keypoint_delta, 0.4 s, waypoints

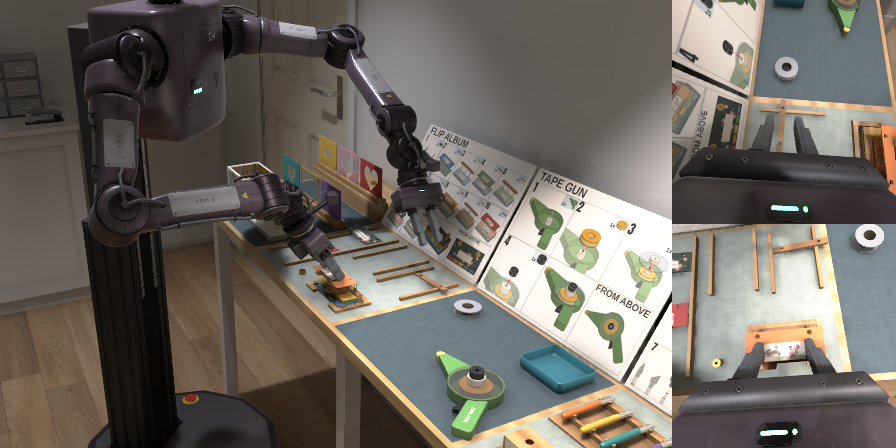R -8 703 1471, 48 85 24, 44 0 -90, 59. L 211 660 1537, 26 81 -52, -89 0 -45, 28. Camera 771, 0 38 93, 100 0 0

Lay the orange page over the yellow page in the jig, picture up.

R510505505502501497498501505 L500500500
